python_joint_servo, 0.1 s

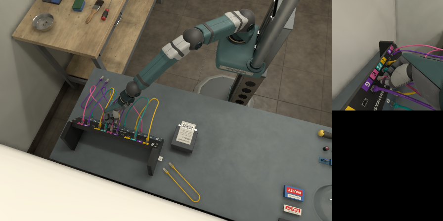R joints -51 68 48 12 65, 564 683 984, -13 71 -69, 99 8 -10, 0, tips 15 36 125, 16 58 126, 6 45 63. Torso joints 672. Base. Camera 128 936 2090, 16 -34 -93, -95 -30 -5
arm.servo_j([-0.892, 1.186, 0.832, 0.214, 1.134])
arm.gripper.move(0.000)
arm.move_thumb(0.015, 0.036, 0.125)
arm.move_index(0.016, 0.058, 0.126)
arm.move_middle(0.006, 0.045, 0.063)
torso.move(0.672)
base.move(0.000, 0.000, 0.000)

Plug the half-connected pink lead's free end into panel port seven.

arm.servo_j([-0.898, 1.180, 0.873, 0.140, 1.159])
arm.move_thumb(0.017, 0.054, 0.119)
arm.move_index(0.019, 0.041, 0.120)
